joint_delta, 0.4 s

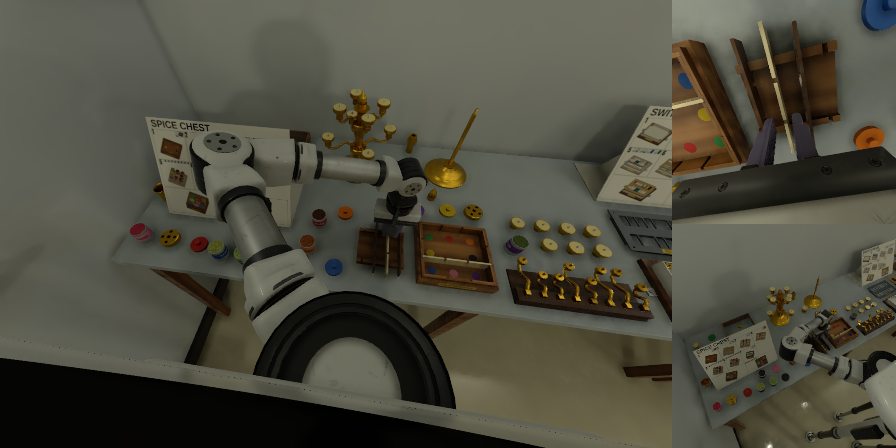R joints -46 94 107 121 95 74 -75, 637 -93 72, 0 -1 -100, 0 100 -1, 22. Torso joints 686. Base. Head 8 56. Camera 240 10 685, 55 8 -83, 14 -99 0

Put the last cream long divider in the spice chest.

R511472541484543477494500
